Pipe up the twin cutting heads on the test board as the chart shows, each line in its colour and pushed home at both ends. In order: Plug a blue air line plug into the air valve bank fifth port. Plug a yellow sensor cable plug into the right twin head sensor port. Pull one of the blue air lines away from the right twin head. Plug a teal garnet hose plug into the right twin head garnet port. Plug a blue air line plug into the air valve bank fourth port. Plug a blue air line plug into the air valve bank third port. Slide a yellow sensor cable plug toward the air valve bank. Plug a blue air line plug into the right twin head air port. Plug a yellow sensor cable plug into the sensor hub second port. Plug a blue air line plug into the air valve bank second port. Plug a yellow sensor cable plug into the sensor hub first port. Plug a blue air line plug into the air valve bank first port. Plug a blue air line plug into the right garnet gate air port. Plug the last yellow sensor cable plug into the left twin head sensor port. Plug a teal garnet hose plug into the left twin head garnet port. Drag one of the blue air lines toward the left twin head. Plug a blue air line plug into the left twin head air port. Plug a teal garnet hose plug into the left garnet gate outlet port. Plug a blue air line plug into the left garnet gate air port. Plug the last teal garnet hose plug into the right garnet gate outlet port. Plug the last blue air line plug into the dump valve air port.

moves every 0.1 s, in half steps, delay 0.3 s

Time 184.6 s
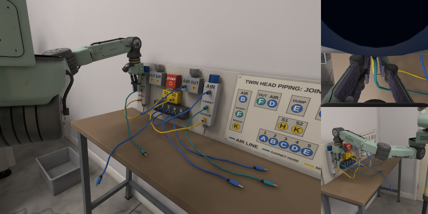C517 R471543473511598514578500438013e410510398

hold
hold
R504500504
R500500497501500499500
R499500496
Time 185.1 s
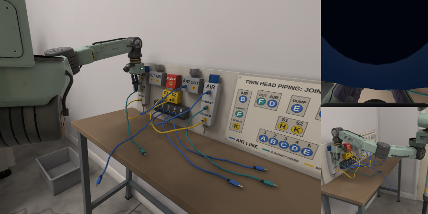C517 R472543474512598514578500438013e411509398

hold
hold
R500500500500500500500
hold
hold
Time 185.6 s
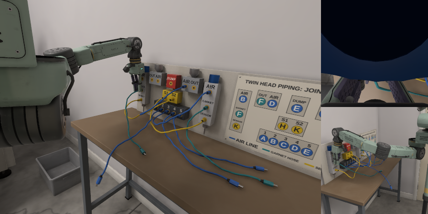C517 R472543474512598516579500438013e410509397

hold
R499500499500500500510
hold
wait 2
R500498500
R496490496
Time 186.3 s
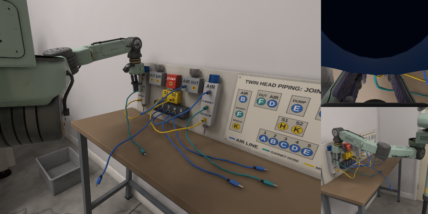C517 R472543474512598516579500438024e410509397

R492478488
R479466471
R464460452
R453470427e428486460
R449488406497502500506e413496449
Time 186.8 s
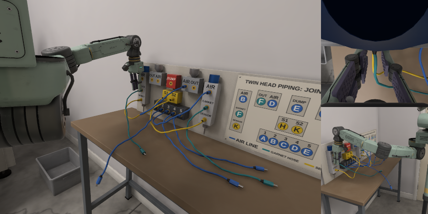C517 R470540473512598516579500438024e409508397

R450504389496506501500e408510443
R456512386494508503500e419512444
R460520382493510504500e426516443
R465522381493512504500e431494433
R477524380491514505500e444482435
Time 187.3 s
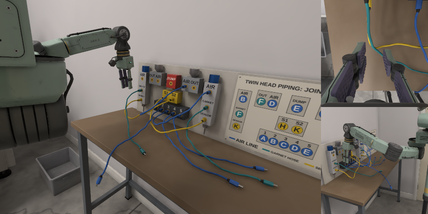C517 R458536448512598515577501436030e387508383

R489528378491516505500e455490444
R507534383491516505500e468510464
R522540388491516505500e483510481
R542544394491514505500e500502500
R556548401494514505500e512500516
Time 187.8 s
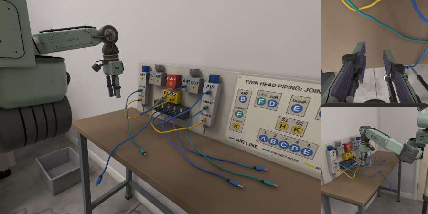C517 R453543418509599509569501427030e373507368

R564552404494512505500e525498531
R565554411496510504500e532498538
R559558425496508501500e532502538
R545560443
R527558464497502500500
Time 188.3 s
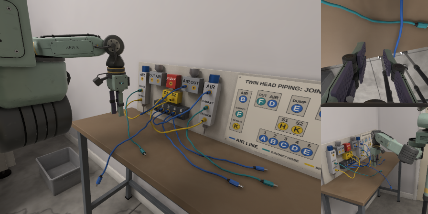C517 R466555393504600505560501420030e376507372

R512544486
R503526497
hold
hold
hold
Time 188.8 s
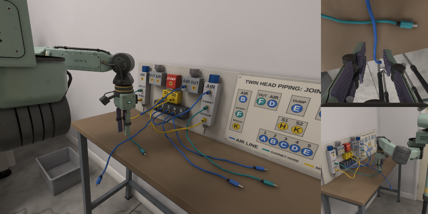C517 R473567385504600503559501419030e380509378

R501514501
R500530500
R500542500
R500544500e497514503
R500540500
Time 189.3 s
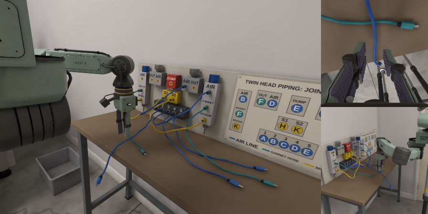C517 R473570385504600503559500419030e380511378

R500534500
R500520500
R500508500
hold
R500500500500500500470
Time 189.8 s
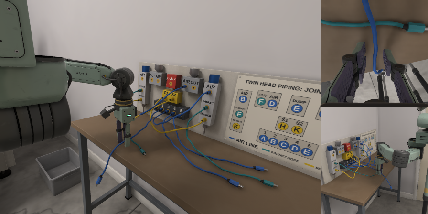C517 R473579385504600503559500419030e380515379

hold
hold
hold
hold
hold
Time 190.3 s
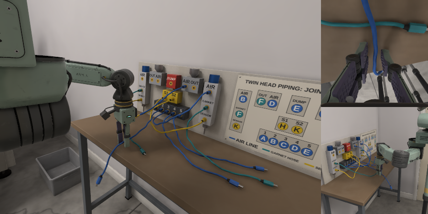C517 R473580385504600503559500419018e380515379

hold
hold
hold
hold
hold
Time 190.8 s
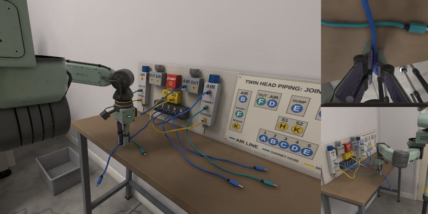C517 R473580385504600503559500419004e380515379

hold
R500490500
R501480501
R501464504
R504452507
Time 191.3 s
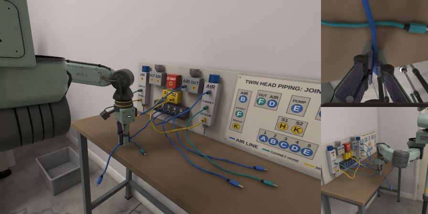C517 R473579385504600503559500419004e380515379

R502442509500510500500
R502438511500520500500e503478497
R499442514499532501500e504482499
R498450518499538501500
R495458521499544501500
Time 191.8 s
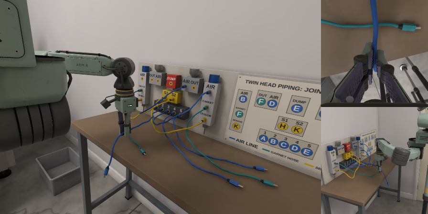C517 R473567387504600503553500415004e380510378

R492464524499544501500
R489472526500544503500
R487478531500546503500e501508504
R484486533500546503500e499498499
R483490535500546503500e498480491
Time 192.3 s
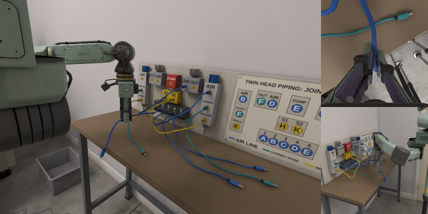C517 R472556391504600500523499403004e381511379

R480494534503544503500e493486490
R478498536501544501500e495500494
R477502537501546501500e495494491
R477508540501546501500e493492490
R476518538503544503500e492506494
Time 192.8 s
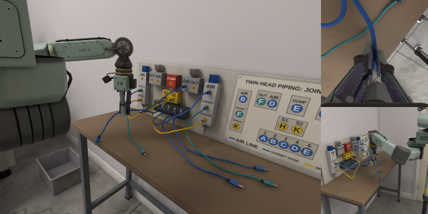C517 R468553400502600500483500401004e381510379

R474528540501538501500e492526500
R474544540501526501500e487534498
R477558534501512501500e490536498
R483566526e490538498
R488568522e490540498
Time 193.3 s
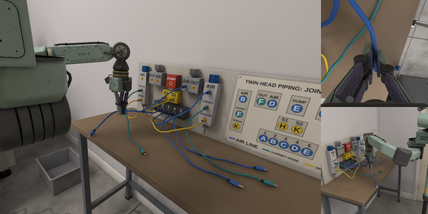C517 R461558410500600499448500414004e379512377

R491562514501500499500e490534495
R494556508e494528497
R497540506
R499528501
R499514499
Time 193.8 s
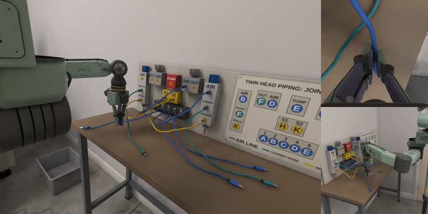C517 R457576416500600500446500416004e376523377

hold
hold
R500494503500502500500
R498490507500506500500
R497486508500514500500
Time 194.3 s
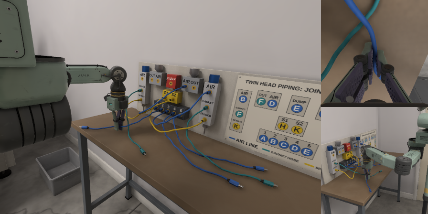C517 R457579416500600500446500416004e376525376

R497484508500522500500
R495482510500530500500
R494484511500536500500
R492492515500538500500e500496500
R492502515500536500500
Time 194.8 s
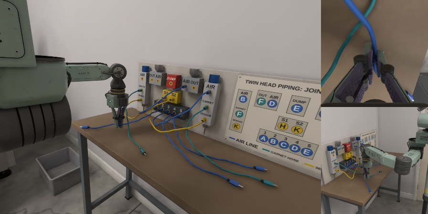C517 R456576418500600500434500425004e376524377

R494514514500530500500
R495522510500522500500
R497522506500512500500
R497516503
R497510500
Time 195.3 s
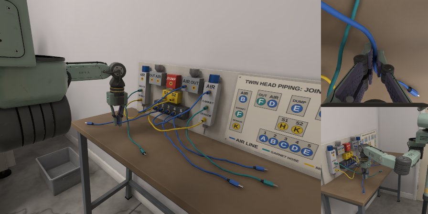C517 R455577421500600500416500446004e376525377

hold
hold
hold
R500500500500500500519
hold
hold
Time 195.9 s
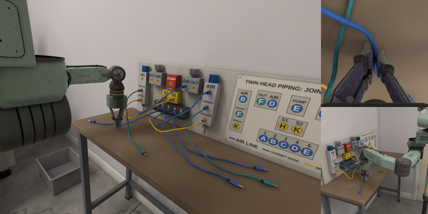C517 R454580421500600500415500448004e376527377

hold
hold
hold
R500488500
R500468500
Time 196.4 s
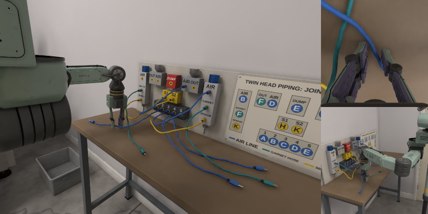C517 R454580421500600500415500448023e376527377

R500448500e503466500
R500434500
R500432500
R501444499
R500464500
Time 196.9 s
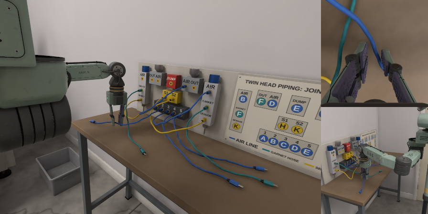C517 R454574421500600500415500448023e376524377

R501484501
hold
hold
hold
hold
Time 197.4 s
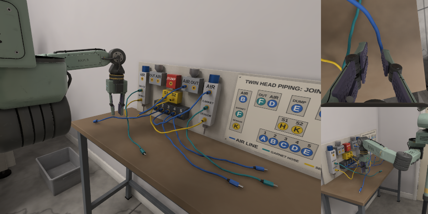C517 R454562421500600500415500448023e377518377

hold
hold
hold
hold
R493500501500494500500
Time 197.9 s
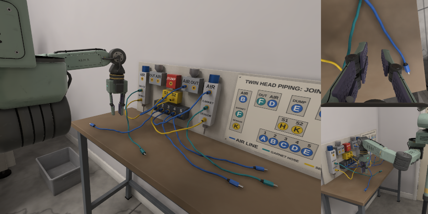C517 R455562422500600500415500448023e378518377

R486500505500486500500
R480500508500470500500e488494487
R477500507499456499500e488486484
R476498509499442499500
R476498509499434499500
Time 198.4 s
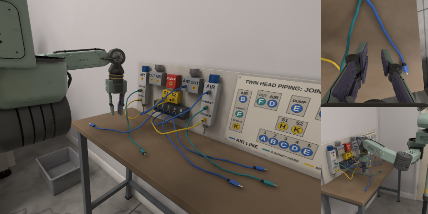C517 R453562422500600500417500444023e377518377

R476500509499430499500
R477500507499432499500e487492482
R480500508500432497500e488486481
R480500508500430497500e488486481
R481500506500430497500e490488483
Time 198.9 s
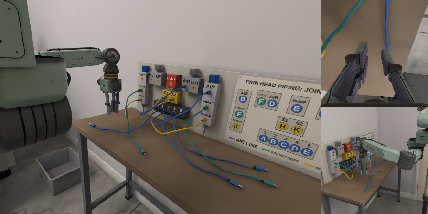C517 R447562424502600499460500408023e373515372

R481500506500430497500e490488483
R481500506500430497500e490488483
R481498506500430497500e492484483
R481498506501430499500
R481500506501430499500
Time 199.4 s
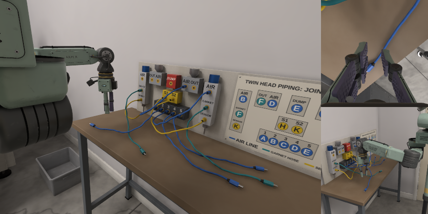C517 R442562426505600501521500402023e370512367

R481500506501430499500e494484484
R481500506501430499500e494482484
R483500508501432499500e495482486
R483502508501430499500e498478486
R480502508503428500500
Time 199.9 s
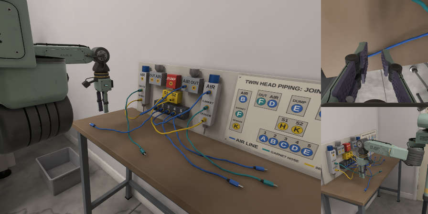C517 R437562427505600504570500428023e368509363

R481500506503430500500
R481502506503432500500
R480502508503430500500e502478490
R478504506503432500500e502476490
R477506507503430500500e503476492
